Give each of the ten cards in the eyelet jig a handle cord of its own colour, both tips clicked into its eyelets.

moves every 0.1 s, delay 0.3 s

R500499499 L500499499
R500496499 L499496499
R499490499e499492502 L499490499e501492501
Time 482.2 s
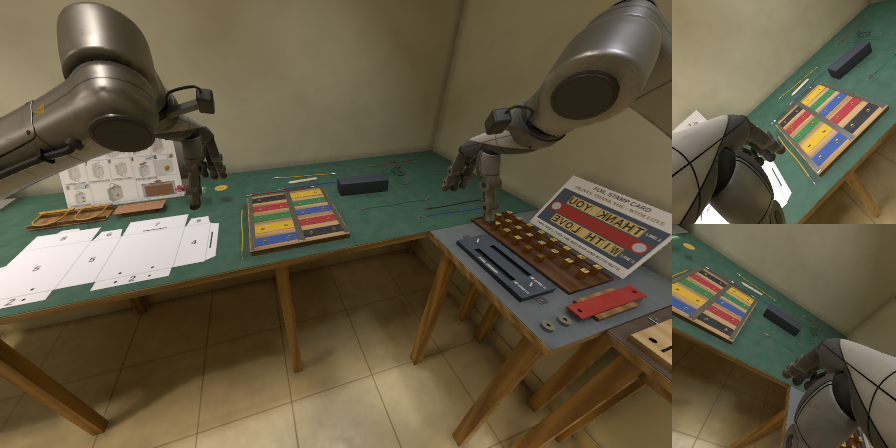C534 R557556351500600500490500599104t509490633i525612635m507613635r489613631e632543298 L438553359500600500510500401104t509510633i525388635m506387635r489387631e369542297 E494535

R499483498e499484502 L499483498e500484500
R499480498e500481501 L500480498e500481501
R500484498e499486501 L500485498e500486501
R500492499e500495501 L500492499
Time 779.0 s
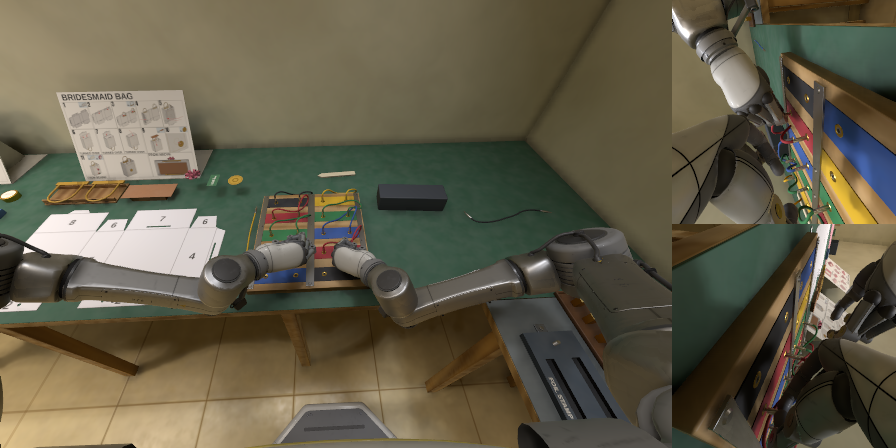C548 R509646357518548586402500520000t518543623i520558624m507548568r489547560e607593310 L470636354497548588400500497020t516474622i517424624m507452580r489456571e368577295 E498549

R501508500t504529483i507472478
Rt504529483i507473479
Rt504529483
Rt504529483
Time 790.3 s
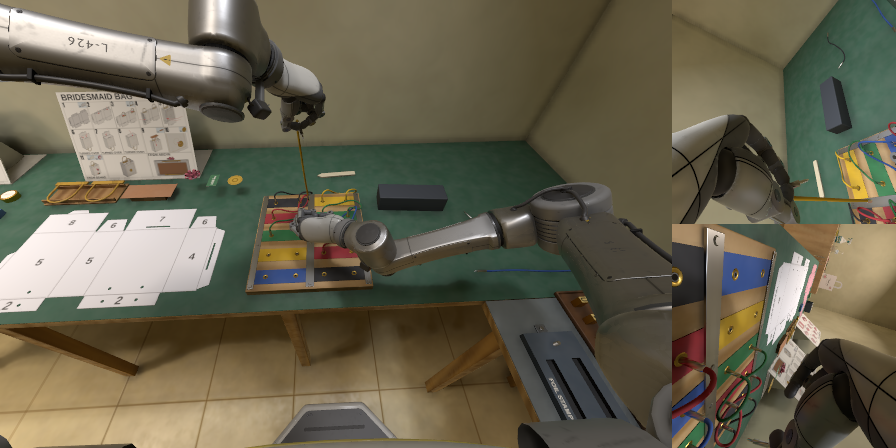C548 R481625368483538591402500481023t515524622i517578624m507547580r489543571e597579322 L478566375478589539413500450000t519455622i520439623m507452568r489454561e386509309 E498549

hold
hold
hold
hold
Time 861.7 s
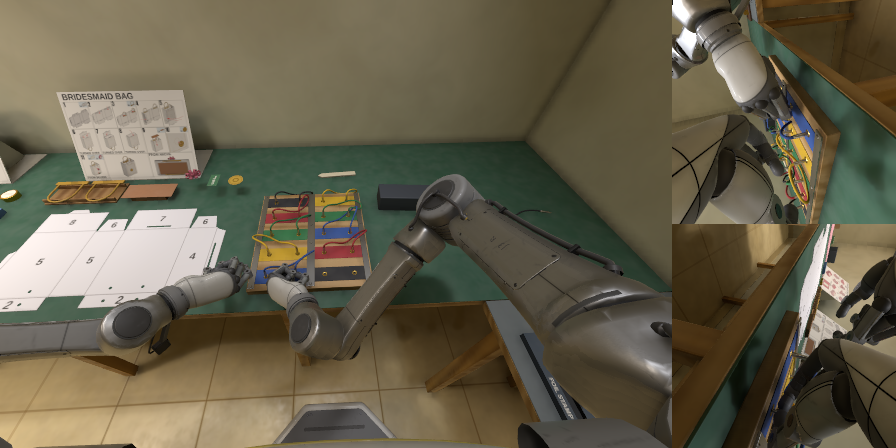C548 R471647338520548585403500523000t518542623i519559624m507549568r489547561e552582331 L433636334488549587401501486020t515475623i517424624m507453580r489456571e347563261 E498549

R501488499i499506500m500498507r500497506
Rt499496500m500498508r500497507
R501496499m500499508r500498506
Ri500499500m500500502r500499504
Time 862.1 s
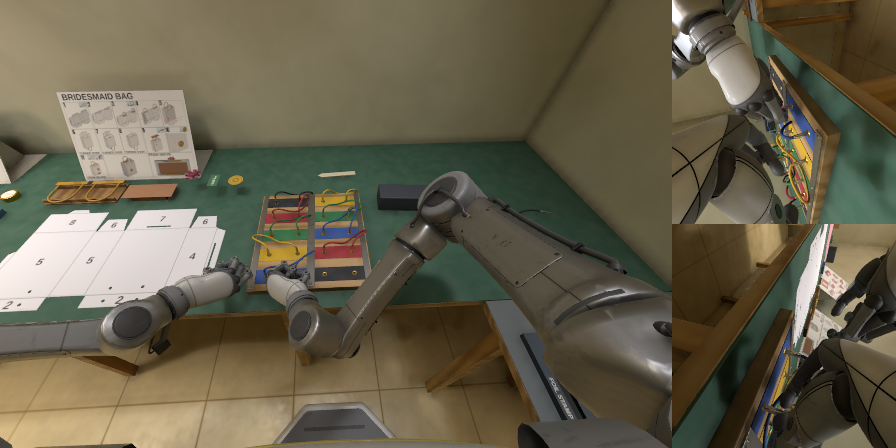C548 R471644338520548585403500522005t517536623i518566624m507548571r489546564e552581332 L433636334488549587401500486020t515475623i517424624m507453580r489456571e347563261 E498549

Rm500500502r500500503
Rt500503500i500498500m500501503r500500502
R501500499t501506500i501495500
Ri501495500
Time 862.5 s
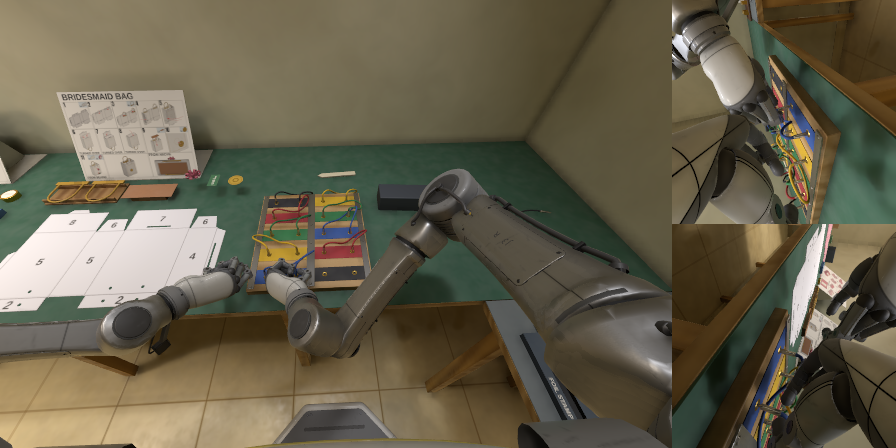C548 R471643338520548585403500523006t517535623i518567624m507546577r489543570e553580332 L433636334488549587401500486020t515475623i517424624m507453580r489456571e347563261 E498549

R501500499t501506500i501495500
Rt501506500i500495500
Rt501505500i500495500
Ri500494500
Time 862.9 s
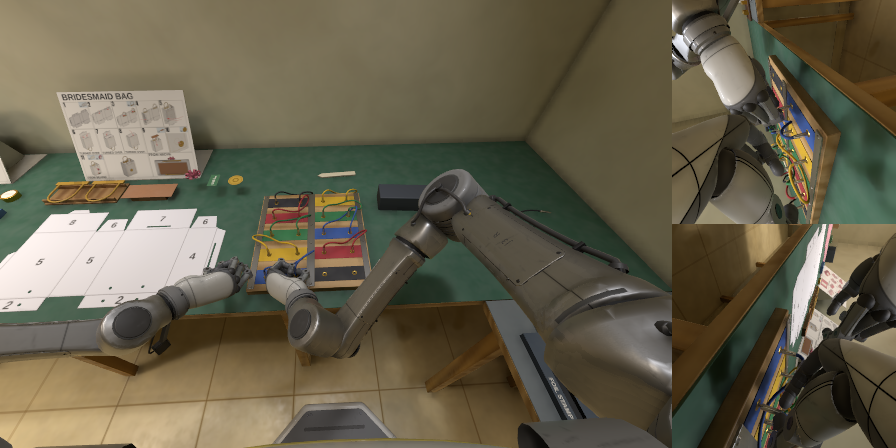C548 R471643338520548585403500523000t518540623i519563624m507547580r489543571e552580332 L433636334488549587401500486020t515475623i517424624m507453580r489456571e347563261 E498549

Rt501504498i501496498
Rt501508497i501493496m500500498r500500498
Rm500500496r500500497
Rt501509497r500500497
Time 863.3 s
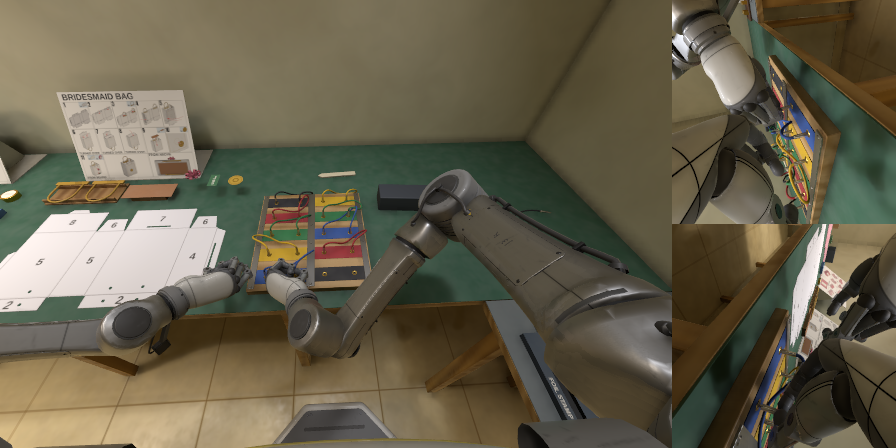C548 R471643338520548585403500523000t518544624i519559625m507547580r489543571e552580332 L433636334488549587401500486020t515475623i517424624m507453580r489456571e347563261 E498549

Rt501510496i501492496m500500497r500500497
Ri502491496m500500497r500500497
Rt501511495i502490495m500500497r500500497
Rt501512495m500500497r500500497
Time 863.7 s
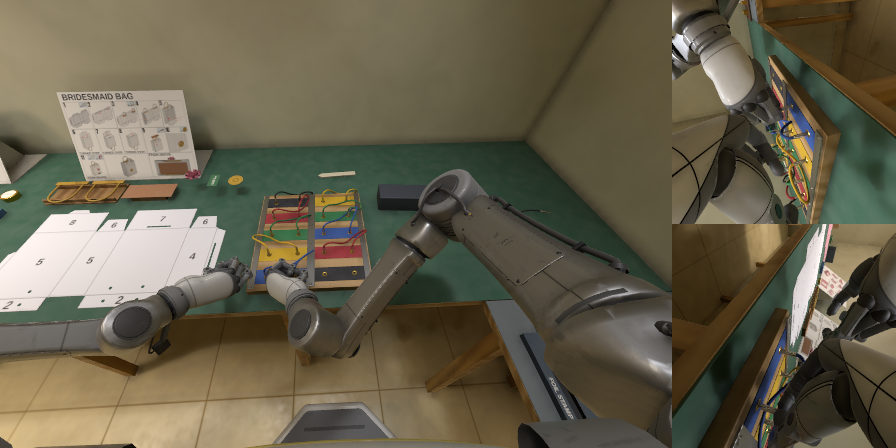C548 R471643338520548585403500523000t518544623i519559625m507547576r489544568e552580332 L433636334488549587401500486020t515475623i517424624m507453580r489456571e347563261 E498549

Rt502513495i502489494m500500497r500501497
hold
Rt502513495m500500497r500501498
R501500500t502515493i503486492m500501498r500501498
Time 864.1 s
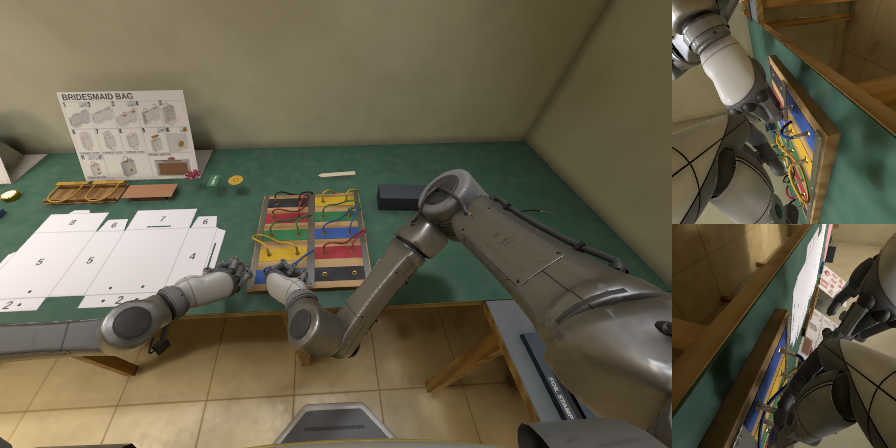C548 R471643338520548585403500523000t518544623i519559625m507547572r489544564e552580332 L433636334488549587401500486020t515475623i517424624m507453580r489456571e347563261 E498549

Rt502516493i503485492m500501500r500501500
Rt502516492i500485491m500500502r500500501
Rt502517492i497485491r500500502
Rt503518491i504483490m500499502
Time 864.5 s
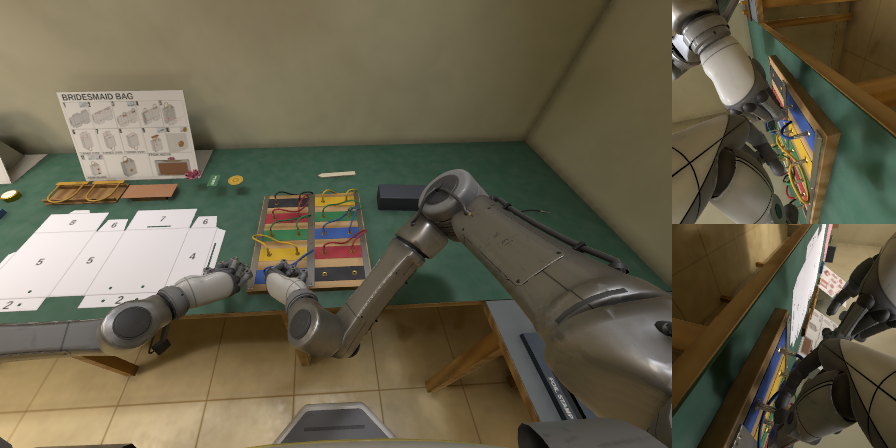C548 R471643338520548586403500523000t519545624i526559625m507548569r489545562e552580332 L433636334488549587401500486020t515475623i517424624m507453580r489456571e347563261 E498549

R501501500t503519490r500500501
R501502500t503520490i504482489
R501504500t503520489i504481488
R502506500t503521489
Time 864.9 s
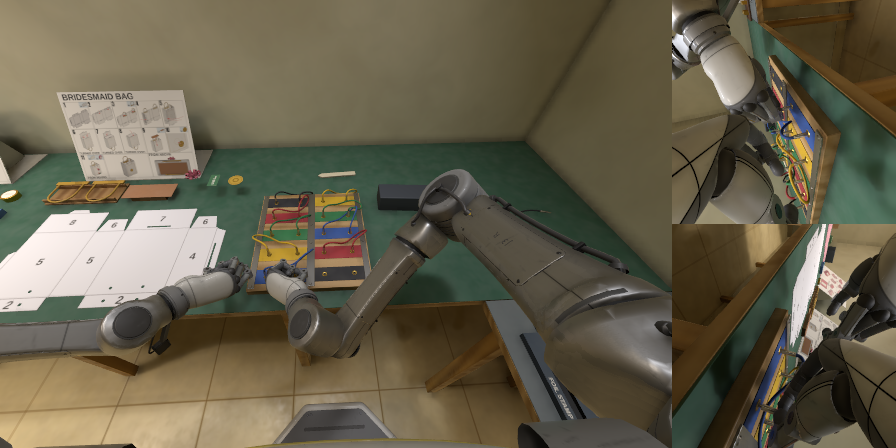C548 R471643338520548586403500523000t518544624i519559625m507547572r489545563e553580332 L433636334488549587401500486020t515475623i517424624m507453580r489456571e347563261 E498549

R502508499t503522488i504480487m500501500e497501500
R502508500t503523488i504479487e497501500
R501506499t503523487i504479486m500500499e498502499
R501505499t503524487i504478486m500500499r500500499
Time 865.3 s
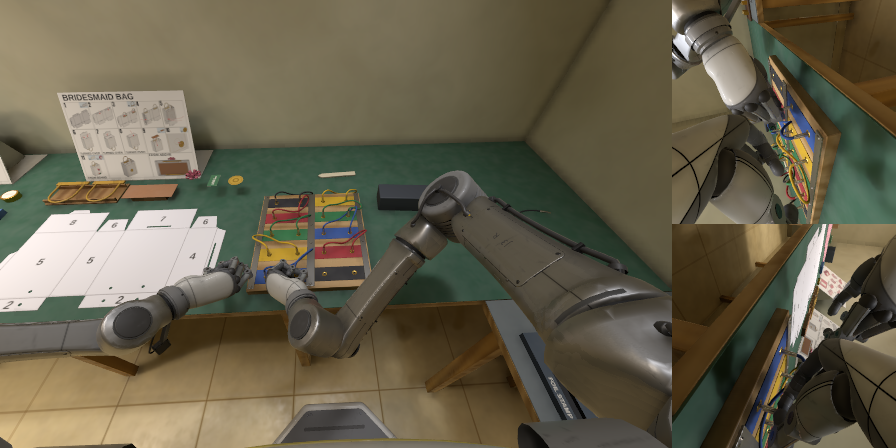C548 R471644338520548586403500523000t519544624i519559625m507547572r489545564e552581332 L433636335488549587401500486020t515475623i517424624m507453580r489456571e347563262 E498549

Rt503525486i504478485
Rt504525486i505477485
Rt504526485i505477484m500500499
Rt503527485i505476484
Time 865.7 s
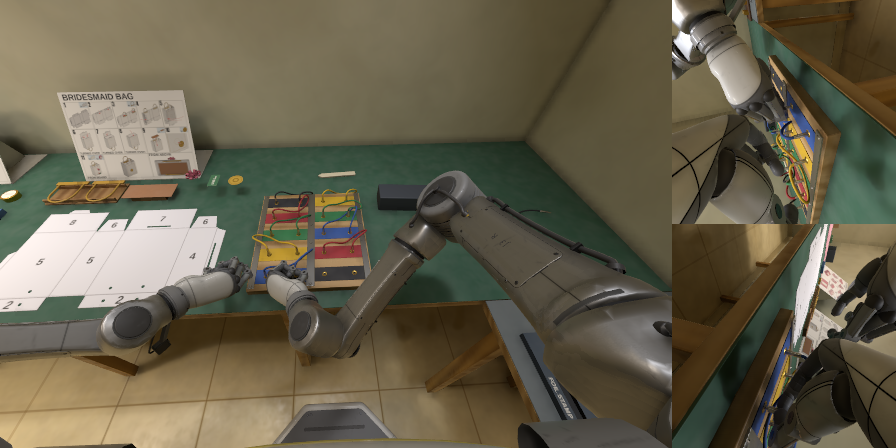C548 R471645338520548586403500523000t519544624i519559624m507548571r489545563e552581332 L433636335488549587401500486020t515475623i517424624m507453580r489456571e347563262 E498549

Rt504528484i506476483r500501499
Rt504528484i506475483
R501504499t504529483i506474482m500501499
R501505499t504530483i506474481
R501506499t504530482r500500499
Rt504531482i506473480m500500499
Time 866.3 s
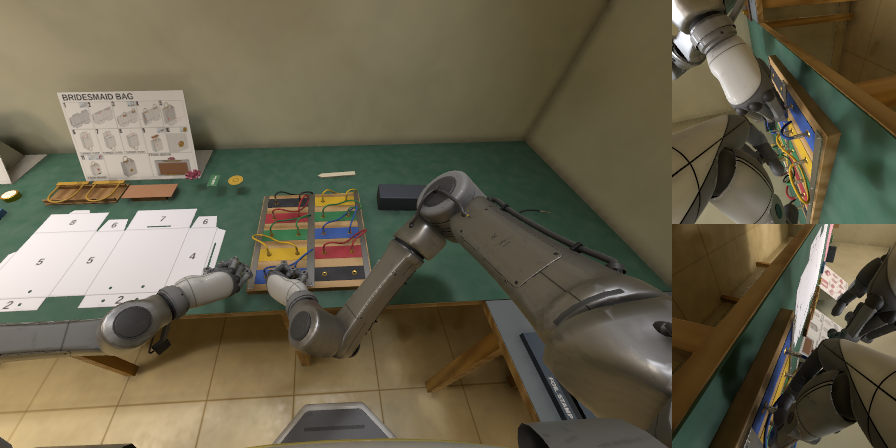C548 R471645338520548586403500523000t518544623i519558624m507548570r489546562e552581332 L433636335488549587401500486020t515475623i517424624m507453580r489456571e347563262 E498549

Rt505532481i507472479
Rt505532481
Rt505533480i507471478
Rt505533480m500500499
Rt505533480r500501499
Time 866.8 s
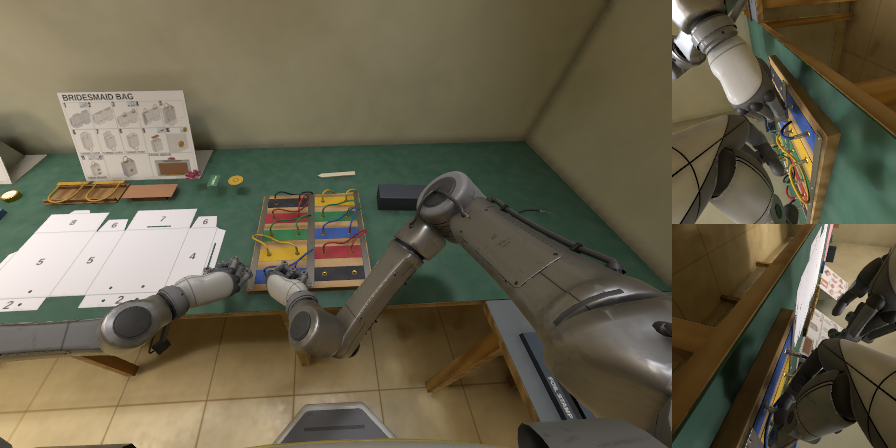C548 R471645339520547586403500523000t519544623i519558624m507549568r489546561e552581332 L433636335488549587401500486020t515475623i517424624m507453580r489456571e347563262 E498549

R501506499t505533480
R501507499t505533480
R501508499t505533480
Rt505533480
Rt505532480
Rt505532480
R501506499t505532480
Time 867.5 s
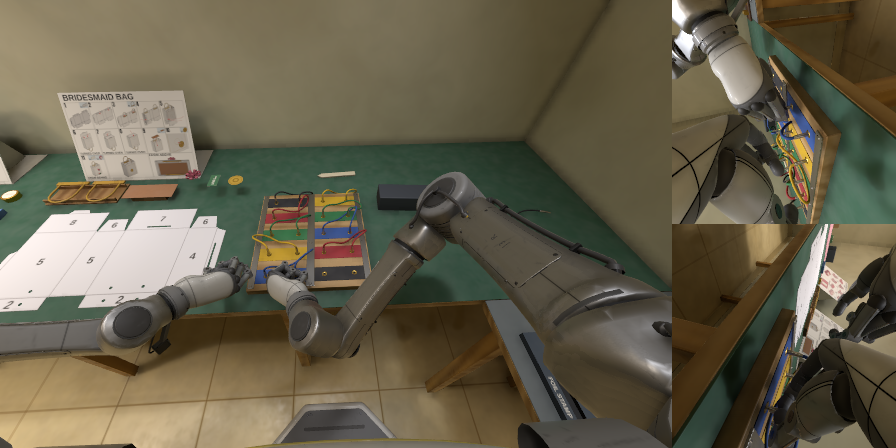C548 R471646339520547586403500523000t519545623i519558624m507548568r489547560e552582332 L433636335488549587401500486020t515475623i517424624m507453580r489456571e347563262 E498549

Rt505532480
Rt505532480
R501506499t505532480
R501507499t505532480
R501508499t505532480
Rt505532480
R501508499t505532480
Rt505532480
Rt505532480
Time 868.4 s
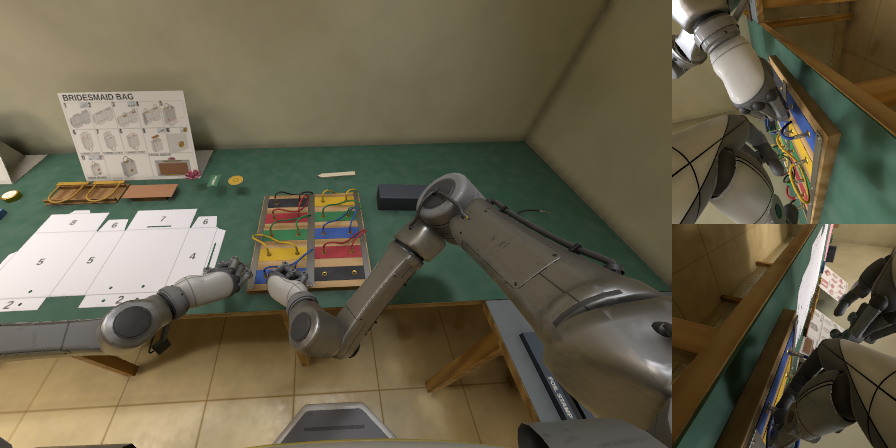C548 R471646339520547586403499523000t519545623i519558624m507548568r489547560e552582332 L433635335488548587401500486020t515475623i517424624m507453580r489456571e346563262 E498549

Rt505532480
Rt505532480
R501508499t505532480
R501509499t505532480
R501509499t505532480
Rt505532480
R501508499t505532480
Rt505532480
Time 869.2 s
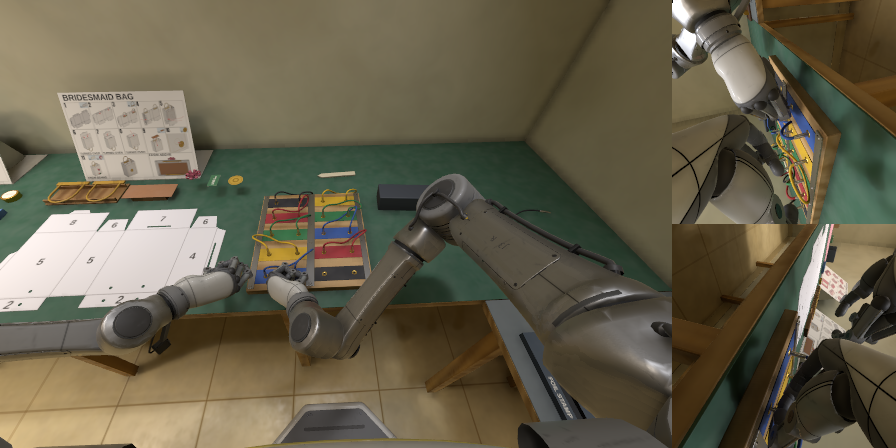C548 R471647339520547586403499523000t519545623i519558624m507548568r489547560e552582332 L433635335488549587401500486020t515475623i517424624m507453580r489456571e347563262 E498549

Rt505532480
Rt505532480
Rt505532480
Rt505532480
R501507499501500499500t505532480
R501507499503500498500t505532480
R501507498505500498500t505532480
R501507498506500498500t505532480e497514494
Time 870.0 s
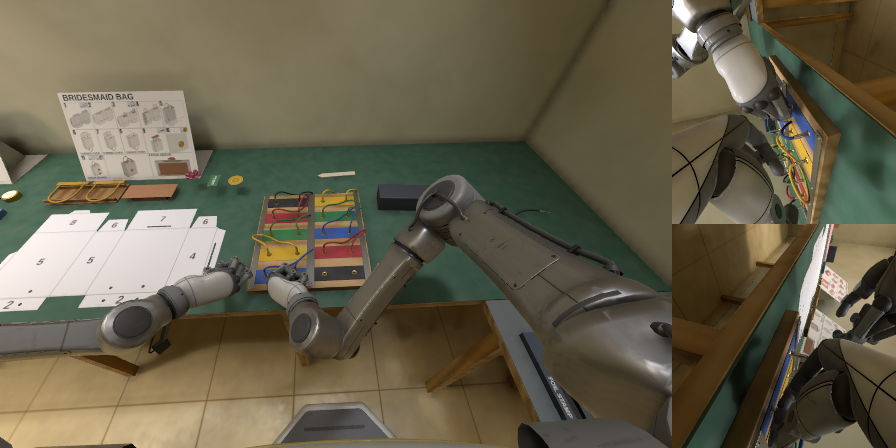C548 R471647339520547586403499523000t519545623i519558624m507548568r489547560e551583332 L433635335488549587401500486020t515475623i517424624m507453580r489456571e347563262 E498549

R501507498506500498500t505532480e500517493
R501506498505500499500t505532480e501516493
R501506498503500499500t505532480e500510495
Rt505532480
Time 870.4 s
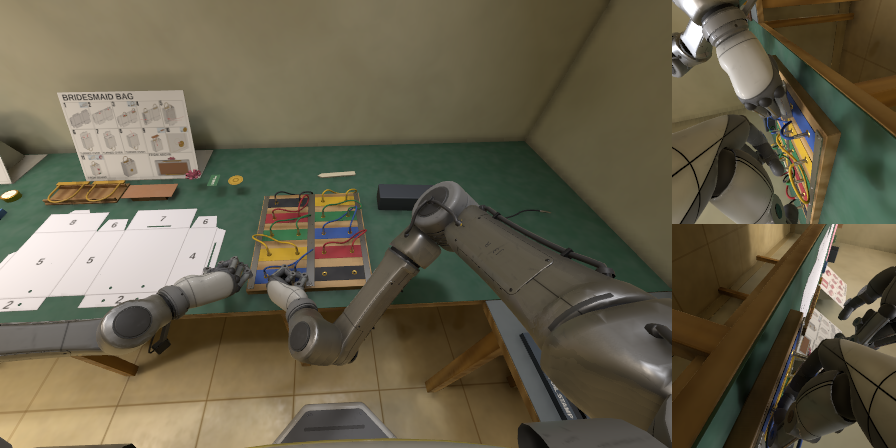C548 R471647338521538590403500523000t519545623i519558624m507548568r489547560e550587330 L433635335488549587401500486020t515475623i517424624m507453580r489456571e347563262 E498549

Rt505532480
Rt505532480
Rt505532480
Rt505532480
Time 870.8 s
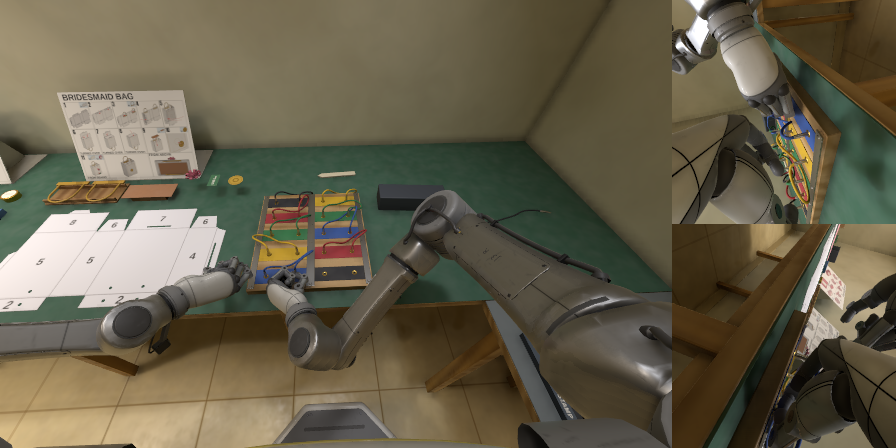C548 R471648338522535591403500523000t519545623i519558624m507548568r489547560e550589328 L433635335488549587401500486020t515475623i517424624m507453580r489456571e347563262 E498549

Rt505532480
Rt505532480
Rt505532480
R501505499t505532480e503506497
R501507499t505532480e505509496
Rt505532480e504508496
Rt505532480
Rt505532480
Rt505532480
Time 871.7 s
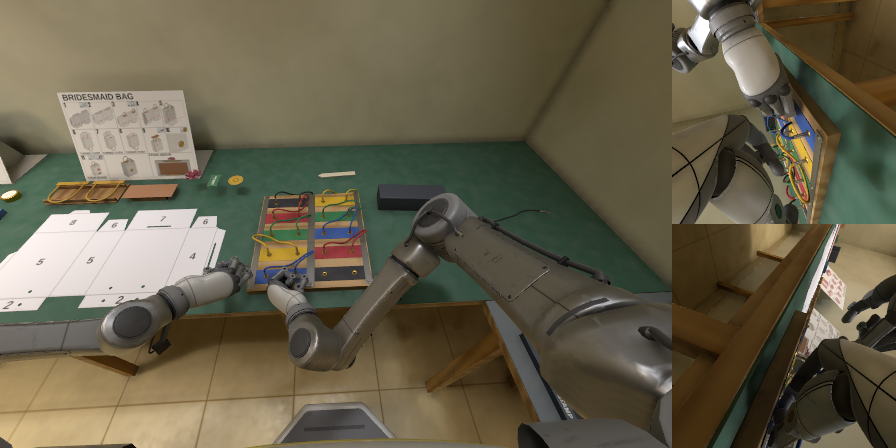C548 R471648338522535591403500523000t519545623i519558624m507548568r489547560e551591328 L433636335488549587401500486020t515475623i517424624m507453580r489456571e347563262 E498549

Rt505532480
Rt505532480
Rt505532480
Rt505532480
Rt503525487i505477485
R501504500t501509497i502491496
R501503500t500499500i500501500
R501501499
R501498498t500499500
R499490490t500499500i500502500e500503499
R497480483t499497500i499504500e503510495
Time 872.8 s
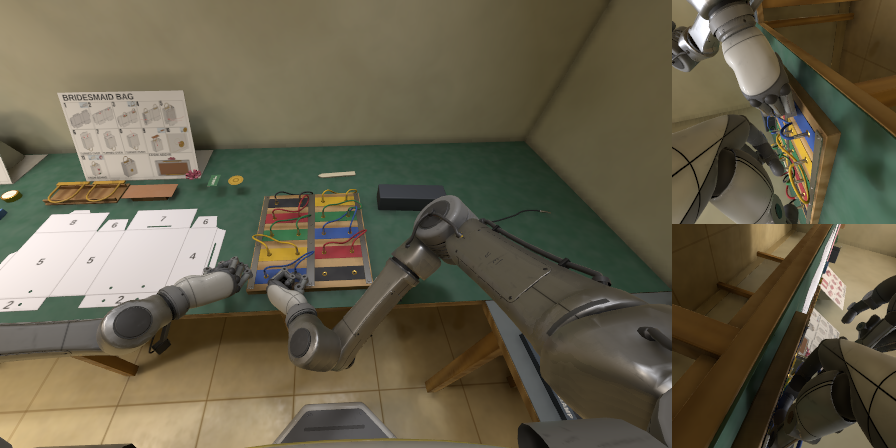C548 R471649338521536591403500523000t518544623i519559624m507548568r489547560e552591327 L433636335488549587401501486020t515475623i517424624m507453580r489456571e347563262 E498549

R500465485500501501500t499493500i499506500m500499504r500499503
R507456495500503502500t499491499i499508499m500499506r500497506
R522466507500508506500t499490499i499509499m500500506r500497507
R535484516500513509500t499490499i499510500m499500507r500498507e528499500
